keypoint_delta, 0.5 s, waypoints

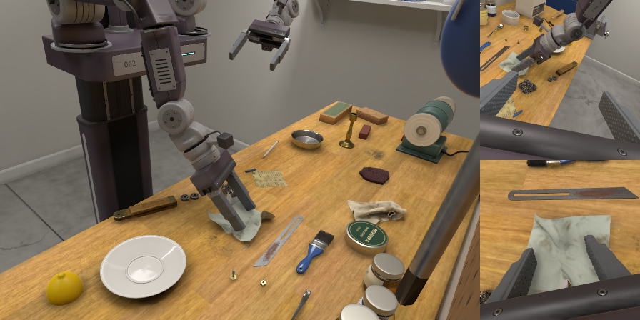R 39 477 602, 58 79 -20, -32 0 -95, 66. L 48 215 951, -39 44 -81, -91 -8 40, 110. Camera 1395, 3 49 87, 100 -6 0

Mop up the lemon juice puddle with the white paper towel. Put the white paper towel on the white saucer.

R492501487502500504499500496 L500500500500500499500500499
